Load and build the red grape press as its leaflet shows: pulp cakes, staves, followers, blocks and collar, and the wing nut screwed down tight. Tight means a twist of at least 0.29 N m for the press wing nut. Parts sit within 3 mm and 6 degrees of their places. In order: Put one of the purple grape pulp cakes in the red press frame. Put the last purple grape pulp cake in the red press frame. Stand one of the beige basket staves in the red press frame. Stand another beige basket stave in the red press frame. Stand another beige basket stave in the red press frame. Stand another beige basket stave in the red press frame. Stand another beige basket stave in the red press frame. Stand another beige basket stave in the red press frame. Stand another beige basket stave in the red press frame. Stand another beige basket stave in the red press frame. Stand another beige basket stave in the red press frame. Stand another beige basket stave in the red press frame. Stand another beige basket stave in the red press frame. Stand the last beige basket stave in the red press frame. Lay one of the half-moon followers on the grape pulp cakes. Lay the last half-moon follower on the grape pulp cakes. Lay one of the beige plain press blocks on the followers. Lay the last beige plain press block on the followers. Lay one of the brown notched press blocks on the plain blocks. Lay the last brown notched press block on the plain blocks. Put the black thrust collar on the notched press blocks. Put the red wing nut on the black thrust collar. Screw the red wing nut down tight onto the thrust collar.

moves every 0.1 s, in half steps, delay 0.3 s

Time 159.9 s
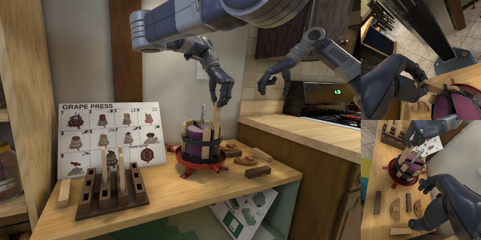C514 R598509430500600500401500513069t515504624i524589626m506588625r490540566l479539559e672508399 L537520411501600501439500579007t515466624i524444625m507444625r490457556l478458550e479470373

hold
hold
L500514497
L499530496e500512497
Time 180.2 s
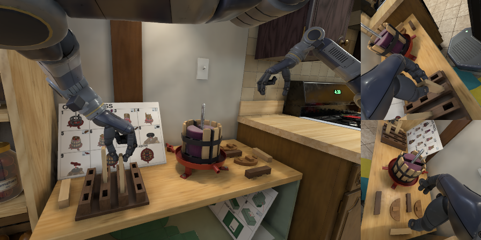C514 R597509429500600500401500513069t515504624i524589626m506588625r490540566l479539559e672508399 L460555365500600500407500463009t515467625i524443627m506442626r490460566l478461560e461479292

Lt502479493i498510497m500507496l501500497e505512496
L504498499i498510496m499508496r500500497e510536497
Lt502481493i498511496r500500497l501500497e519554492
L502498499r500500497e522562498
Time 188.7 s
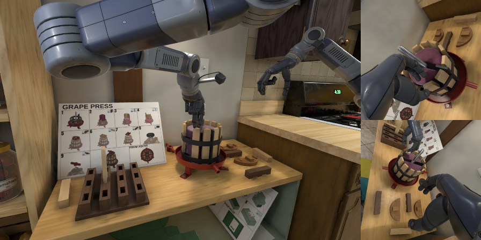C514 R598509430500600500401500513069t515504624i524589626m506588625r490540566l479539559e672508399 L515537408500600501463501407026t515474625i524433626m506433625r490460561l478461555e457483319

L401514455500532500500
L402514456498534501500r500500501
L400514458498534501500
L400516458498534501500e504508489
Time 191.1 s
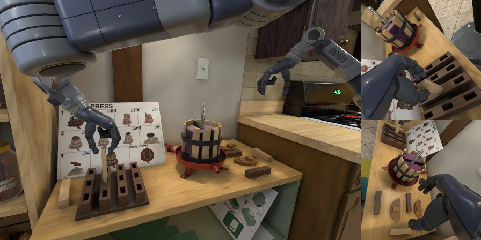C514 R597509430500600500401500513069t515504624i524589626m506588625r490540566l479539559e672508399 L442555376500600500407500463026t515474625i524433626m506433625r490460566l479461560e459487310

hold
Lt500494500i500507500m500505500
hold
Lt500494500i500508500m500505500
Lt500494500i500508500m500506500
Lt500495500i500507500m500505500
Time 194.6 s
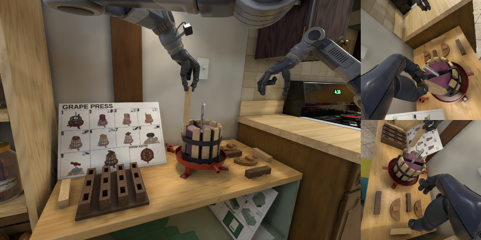C514 R597509430500600500401500513069t515504624i524589626m506588625r490540566l479539559e672508399 L511506415500600500420499439007t515465625i525444626m506442625r490458556l478458551e456460332

hold
L500502497502494499500
L500504497502488499500
L500504497502488499500
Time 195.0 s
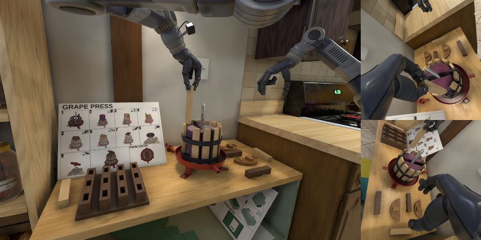C514 R597509429500600500401500513069t515504624i524589626m506588625r490540566l479539559e672508399 L511506415500600500421500439007t515465625i525444626m506442625r490458556l478458551e456460332

L500506497500488497500
L500520497
L500532497e500510500
L500544497
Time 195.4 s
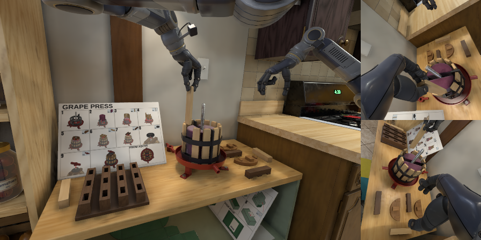C514 R597509430500600500401500513069t515504624i524589626m506588625r490540566l479539559e672508399 L511507415501600501426501432007t515465625i525444626m506442625r490458556l478458551e456461329

L502548499
L502538499
L502524499i496514495m500508497r500499500
L500516497
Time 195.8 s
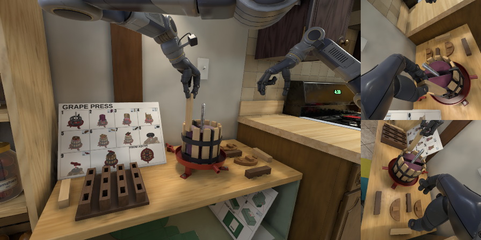C514 R597509430500600500401500513069t515504624i524589626m506588625r490540566l479539559e672508399 L511516415502600500427502432007t515465625i525444626m506442625r490458556l478458551e455465329

L500510497
L499510498
L500512497
hold
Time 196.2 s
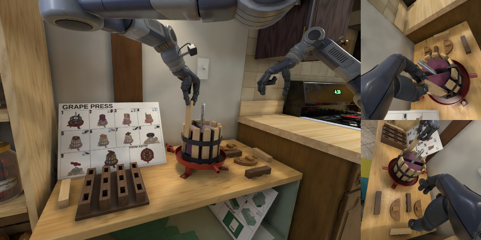C514 R597509430500600500401500513069t515504624i524589626m506588625r490540566l479539559e672508399 L511520415502600500427502432007t515465624i523444627m506442625r490457556l478458551e456468329

hold
hold
L497500497
L499492496e499490498
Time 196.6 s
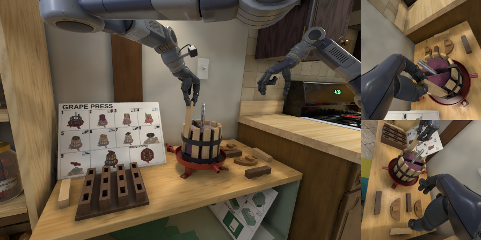C514 R598509429500600500401500513069t515504624i524589626m506588625r490540566l479539559e672508399 L511520415502600501427502432006t515464624i523444627m506442625r490457556l478458551e456468329

L500492497e499490498
hold
hold
hold
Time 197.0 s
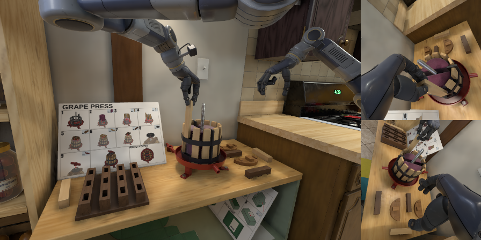C514 R597509430500600500401500513069t515504624i524589626m506588625r490540566l479539559e672508399 L511520415502600501427502432007t515465624i523444627m506442626r490457556l478458551e455467329

L500496497505504496500
L500496497508506494500
L499498496505504493500
L500502497
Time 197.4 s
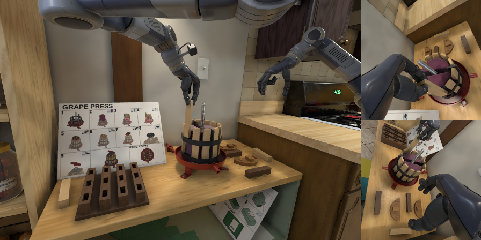C514 R597509430500600500401500513069t515504624i524589626m506588625r490540566l479539559e672508399 L511519415503600502426503433007t515465624i523444627m506442626r490457556l478458551e455468328

L502504499
L502506499
L502510499
L500510497
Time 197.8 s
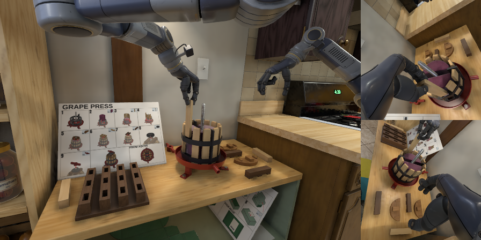C514 R597509429500600500401500513069t515504624i524589626m506588625r490540566l479539559e672508399 L511520415506600504425507434007t515465624i523444627m506442626r490457556l478458551e455470327

L500506497
hold
hold
hold
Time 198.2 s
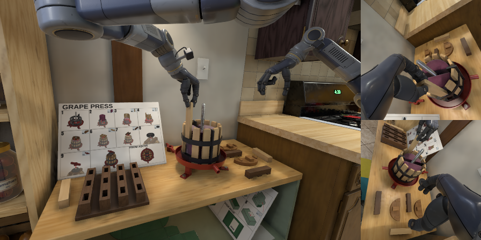C514 R597509430500600500401500513069t515504624i524589626m506588625r490540566l479539559e672508399 L511522415506600504425507434007t515465624i523444627m506442626r490457556l478458551e456472327

L502514499
L502530499e502510506
L500544497
L500550497
L500550497
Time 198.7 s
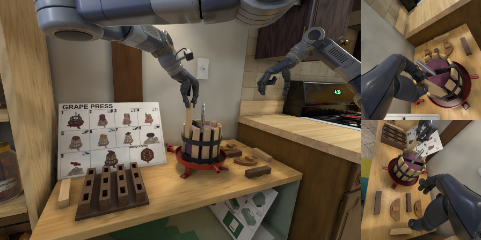C514 R597509430500600500401500513069t515504624i524589626m506588625r490540566l479539559e672508399 L511524415506600504425507434007t515465624i523444627m506442626r490457556l478458551e456473327

L500546497
L502538499e504516505
L502532499t504480493i498514494
L500530497
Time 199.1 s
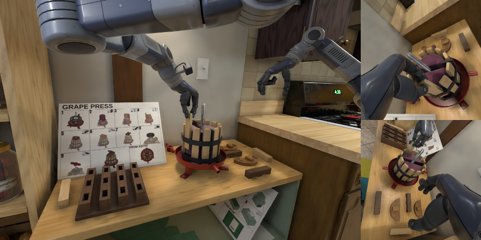C514 R597509430500600500401500513069t515504624i524589626m506588625r490540566l479539559e672508399 L511535415506600504425507434007t515465624i523444627m506442626r490457556l478458551e457479327

L500530497
L502524499
L502518499
L500510497
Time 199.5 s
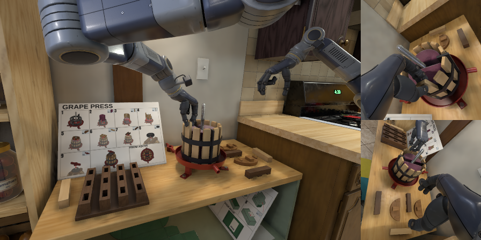C514 R597509430500600500401500513069t515504624i524589626m506588625r490540566l479539559e672508399 L511543415506600504425507434007t515465625i524444626m506442626r490457556l478458551e458483327

hold
hold
R498508504500510500500t500505500i500497500m500496500 Lt503485495i498510496m500506497
R495516509500520500500t500513500i500489500m500488500 L500498497t501495499i499503499m500502499
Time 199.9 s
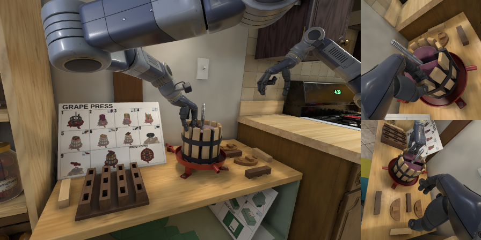C514 R597509430500600500401500513069t515504624i524589626m506588625r490540566l479539559e672508399 L511546415506600504425507434007t515465625i524444626m506442626r490457556l478458551e458484327

R491524515500528500500i500489500m500488500 Lt500501500i500499500m500499500
R490530519500534500500t500512500i500489500m500488500 Lt500502500i500498500m500498500
R488532520500538500500t500501500i500499500m500499500 Lt500503500i500497500m500497500
R488532520501538502500t501513498i499493499m500494498r500501498l500500499 L502494499t500504500i500496500m500496500
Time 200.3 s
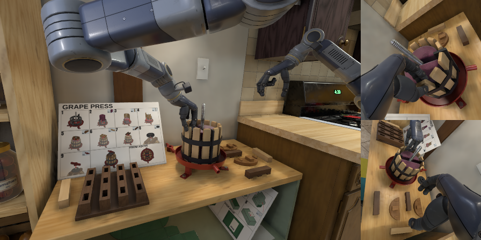C514 R597511431500600500403500522055t515512624i524582626m506581625r490540566l479539559e671510397 L511546415506600504425507434008t515466625i525444626m507442626r490457556l478458551e458484327

R488534520501538502500t500502500i500495500m500497500r500501500l500499500 L502478499t500506500i499492500m500494500r500502503l500501504
R489534522502538499500t500503500e488518489 L498458494501498502500t500503500i499494499m500496500r500503504l500501503e493472498
R489532522502538499500t500505499i500496499m500497500e486514493 L483442480500494503500r500501505l501502506e488458476
R488532520500538500500t502521495i499490498m500490497r500500497l500501498e481518492 L466432465498488501500r500501503l500500503e487456453
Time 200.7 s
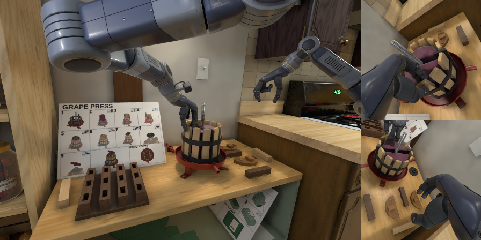C514 R594519436500600500413500549037t515522624i523575625m506574624r490540565l479539559e668516394 L511545415506600504425507434016t515470625i525440626m507438626r490457556l478458551e458484327

R487534519500538500500t500503500i500497500m500498500r500499500l500501500e476520493 L453432453498484501500l500500503e491458435
R487534519503538500500t500494502i500503501m500503501e476520496 L447434445498482501500r500500502l500500502e495458424
R488532520503538500500t499487503m500506502r500500502l500500501e475518498 L445434442498480501500r500500502e500458422
R489532522500538500500r500500501 L446432444497480503500r500500502
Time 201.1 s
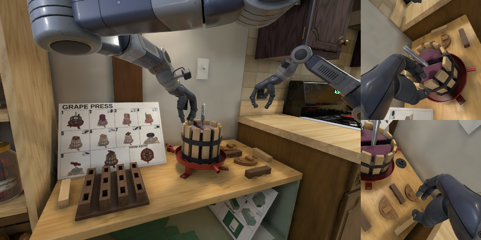C514 R591526441500600499430501572017t516534622i523566624m506566623r490541564l479539558e664520392 L506532410504600504429506429022t515472625i524435625m507435626r490459561l478460556e455474317

R489534522500538500500 L447434445497480503500r500500502l501500501
R489534522502538499500 L447434445497482503500r500500502
R489534522502538499500 L444434445496482501500r500500502e521466431
R489534522500536500500 L444434445496480501500l500501501e524462438
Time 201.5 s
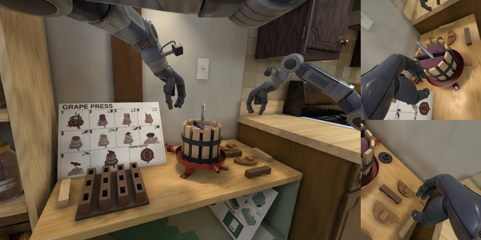C514 R588534446500600499454500589033t515523624i523571625m506571625r490540566l478539559e659524392 L493517398502600503441504420022t515472625i524435625m507435626r490460563l478460558e457465300

R489534522500536500500 L446436446497480503500r500500501e527466442
R489532522502538499500 L451440450498484501500e528470449
R489532522502538499500 L461452459498488501500e522478464
R489534522501538502500 L473466470497490500500
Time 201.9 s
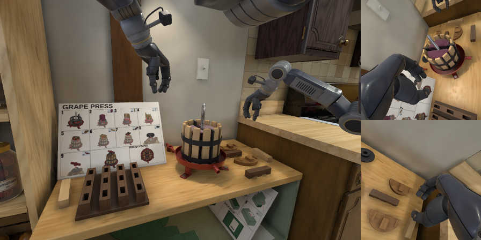C514 R586541451500600499481501598033t515523624i523571625m506571625r490540566l478539559e652526393 L481503386500600501453501412022t515472625i524435625m507435626r490460566l479461559e463458285

R489534522501538502500 L487480485497494500500
R489534522500538500500
R489532522500538500500
R489532522500538500500e465488526
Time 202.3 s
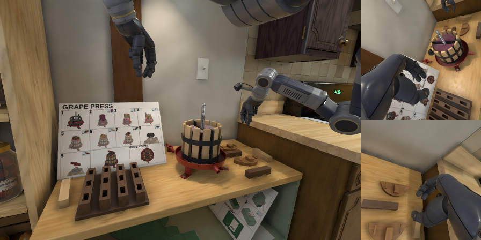C514 R583549456500600500510500600033t515523624i523571625m506571625r490540566l478539559e645527396 L473494378500600500462500408022t515472625i524435625m507435626r490460566l478461560e467455279

R491534520502538499500
R491534523502538499500
R489532522500538500500
R489532522501538502500
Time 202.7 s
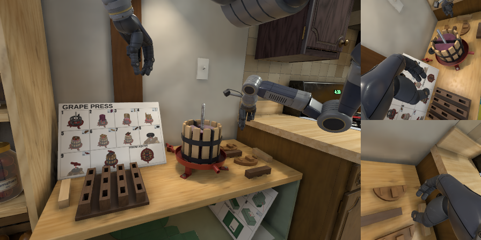C514 R580556462500600499538500593033t515523624i523571625m506571625r490540566l478539559e636525402 L473494378500600500462500408022t515472625i524435625m507435626r490460566l478461560e466455279

R489532522501538502500
R491534520500538500500
R491532520500536500500
R491532523500536500500
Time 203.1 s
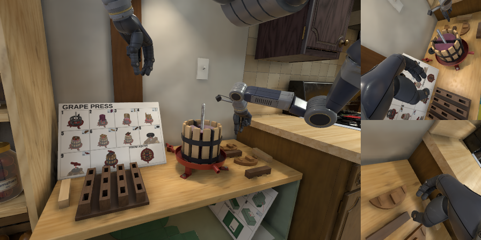C514 R577564467500600500563500578033t515523624i523571625m506571625r490540566l478539559e626522406 L473494378500600500462500408022t515472625i524435625m507435626r490460566l478461560e467455279

R491532523500538500500
R491530520501536502500
R493524516501528502500
R496516511500520500500
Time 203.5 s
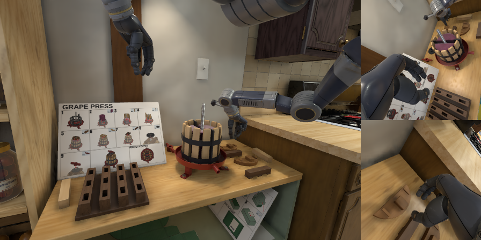C514 R575572472500600499582500557033t515523624i523571625m506571625r490540566l478539559e614517410 L473494378500600500462500408022t515472625i524435625m507435626r490460566l478461560e467455279

R500508503500510500500
hold
hold
hold
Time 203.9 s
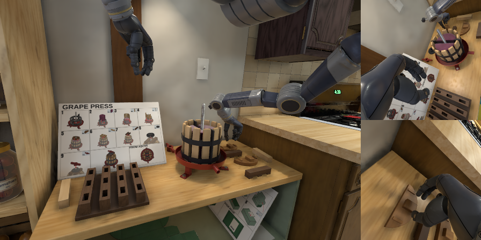C514 R573576475500600499592500540033t515523624i523571625m506571625r490540566l478539559e605512412 L473494378500600500462500408022t515472625i524435625m507435626r490460566l478461560e467455279

hold
hold
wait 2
R504520499 L504498499
R504540499
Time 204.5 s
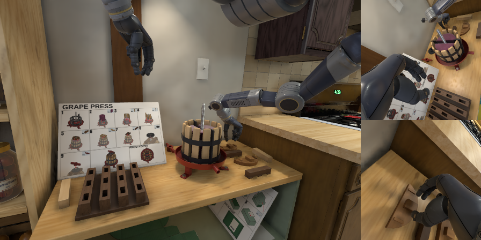C514 R573577475500600500592500540033t515523624i523571625m506571625r490540566l478539559e605512412 L473494378500600500462500408022t515472625i524435625m507435626r490460566l478461560e467455279

R502544499
R502538499
R503522497
hold
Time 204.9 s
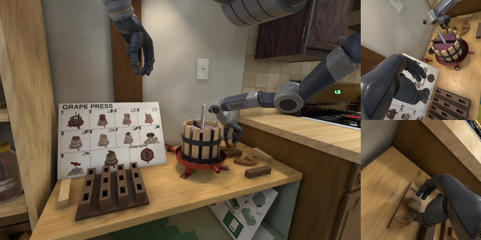C514 R573583475500600499592500540033t515523624i523571625m506571625r490540566l478539559e602511412 L473494378500600500462500408022t515472625i524435625m507435626r490460566l478461560e467455279

hold
hold
Rt500505500i500496500m500496500 L503500500
Ri500495500m500495500
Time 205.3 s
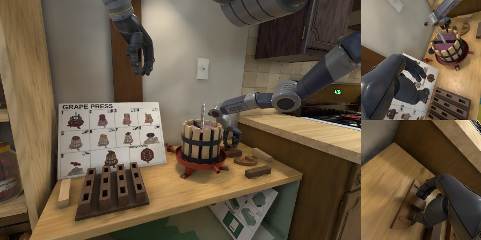C514 R573586475500600500592500540033t515523624i523571625m506571625r490540566l478539559e601511411 L473494378500600500462500408022t515472625i524435625m507435626r490460566l478461560e467455279

Rt500506500m500495500
Rt500506500i500495500m500495500
R504502499t500506500i500499500m500499500
Rt500506500
Rt500507500m500501500
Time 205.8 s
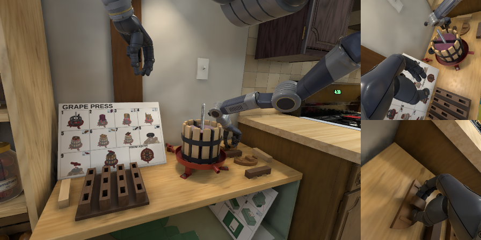C514 R573586475500600500592500540026t515526625i523567626m506567625r490540566l478539559e601511411 L473494378500600500462500408022t515472625i524435625m507435626r490460566l478461560e466455279

Rt501507500
Rt501506499
Rt501510497i500494499m500494498r500500499
Rt502518493i499490497m500490496r500500497l501500497
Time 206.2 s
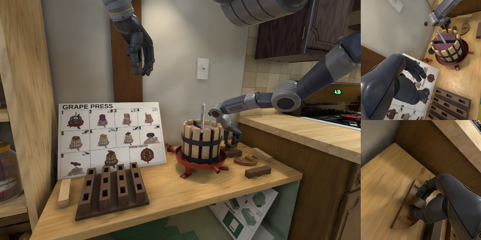C514 R573586475500600500592501540022t514530625i524567626m506567626r490540566l478539559e601511411 L473494378500600500462500408022t515472625i524435625m507435626r490460566l478461560e466455279

Rt503524491i498487496m499487495
R505498496t503524491i498488496r500500497
R505476496r500500497l501500498
R502450496502496499500r500500497l500500498
R494428489502488499500r500500497l500500498e542510507
R487416477500478500500r500500497l500500498
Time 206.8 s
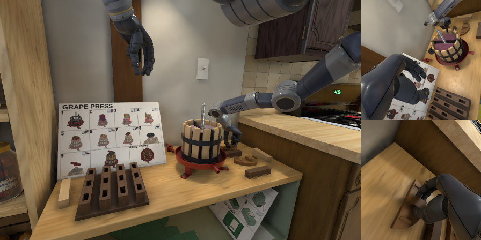C514 R573586475500600499592501540018t514532625i523565625m506565625r490540563l479539556e602512411 L473494378500600500462500408022t515472625i524435625m507435626r490460566l478461560e466455279

R482416468500470500500
R479418465500464500500r500501497l500501498
R478422464497462500500
R476422465499462498500
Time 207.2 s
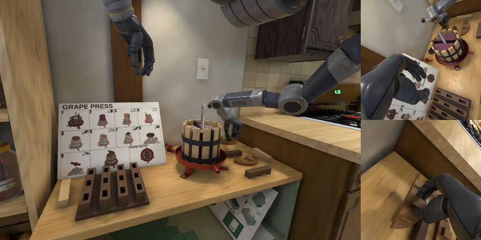C514 R571570472500600500586500551018t515532624i523565625m506565625r491540559l479540554e612515412 L473494378500600500462500408022t515472625i524435625m507435626r490460566l478461560e467455279

R476426465500462500500r499501499l500501499
R478428464500462500500e516490510
R477434462498462501500e513488513
R478440464498462501500t502523492r500502499l500501499e507490512
